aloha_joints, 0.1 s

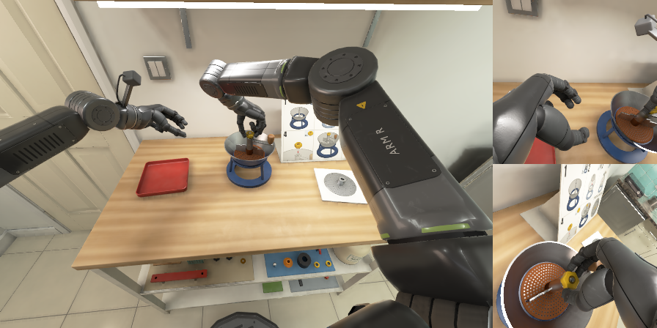R joints 112 14 -122 58 92 -102 126, 594 -231 193, 0 0 -100, -1 -100 0, 26, tips 15 25 125, 24 67 126, 6 64 126, -10 40 66, -21 39 60. L joints 93 29 -84 79 87 -41 62, 614 -9 243, -6 -70 -71, -100 9 0, 40, tips 15 -19 124, 24 -74 125, 7 -75 125, -10 -41 66, -21 -39 60. Torso joints 313. Base. Head -20 41. Camera 86 -29 550, 69 -26 -68, -34 -94 1
[1.615, 0.511, -1.471, 1.387, 1.523, -0.709, 1.076, 0.42, 0.015, -0.019, 0.124, 0.024, -0.074, 0.125, 0.007, -0.075, 0.125, -0.010, -0.041, 0.066, -0.021, -0.039, 0.060, 1.955, 0.244, -2.133, 1.016, 1.597, -1.773, 2.200, 0.27, 0.015, 0.025, 0.125, 0.024, 0.067, 0.126, 0.006, 0.064, 0.126, -0.010, 0.040, 0.066, -0.021, 0.039, 0.060, 0.313, 0.000, 0.000, 0.000, -0.346, 0.719]

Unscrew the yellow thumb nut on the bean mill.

[1.615, 0.511, -1.471, 1.387, 1.523, -0.709, 1.075, 0.42, 0.015, -0.019, 0.124, 0.024, -0.074, 0.126, 0.007, -0.075, 0.125, -0.010, -0.040, 0.066, -0.021, -0.039, 0.059, 1.955, 0.243, -2.132, 1.016, 1.598, -1.772, 2.200, 0.08, 0.017, 0.047, 0.118, 0.022, 0.056, 0.122, 0.006, 0.056, 0.121, -0.010, 0.040, 0.063, -0.021, 0.039, 0.057, 0.313, 0.000, 0.000, 0.000, -0.346, 0.719]
